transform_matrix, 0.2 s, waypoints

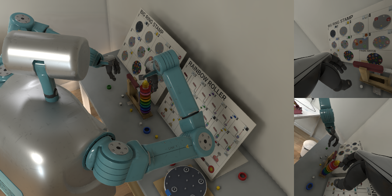R 474 -31 1076, 1 1 -100, 57 82 1, 40, tips 15 20 124, 24 74 125, 6 74 126. L 521 232 931, 15 -27 -95, -87 -49 0, 32, tips 15 -23 124, 24 -71 125, 6 -70 125. Base. Camera -254 -628 1975, 53 45 -72, 66 -75 1
right matrix: -0.819 0.574 0.009 0.474 0.574 0.819 0.005 -0.031 -0.005 0.010 -1.000 1.076; gripper: 0.040; thumb: 0.015 0.020 0.124; index: 0.024 0.074 0.125; middle: 0.006 0.074 0.126
left matrix: 0.469 -0.871 0.148 0.521 -0.827 -0.492 -0.271 0.232 0.309 0.005 -0.951 0.931; gripper: 0.032; thumb: 0.015 -0.023 0.124; index: 0.024 -0.071 0.125; middle: 0.006 -0.070 0.125
base: 0.000 0.000 0.000

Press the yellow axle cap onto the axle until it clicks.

right matrix: -0.820 0.573 0.001 0.456 0.573 0.820 0.002 -0.062 0.000 0.002 -1.000 1.083; thumb: 0.015 0.019 0.124
left matrix: 0.471 -0.870 0.149 0.521 -0.827 -0.494 -0.270 0.233 0.308 0.003 -0.951 0.931
